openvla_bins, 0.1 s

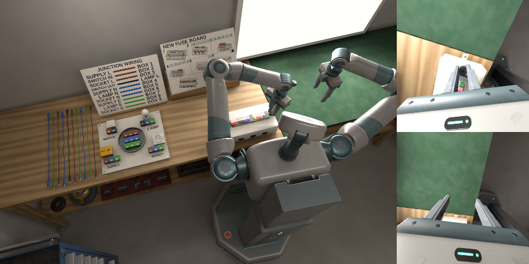R 633 -204 1436, 3 47 88, 25 85 -46, 80. L 413 -113 1535, 3 47 88, 65 66 -38, 22. Base. Camera 1408, -3 -47 -88

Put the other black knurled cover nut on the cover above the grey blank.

128 128 128 128 128 128 160 128 129 128 130 148 164 0 128 128 128
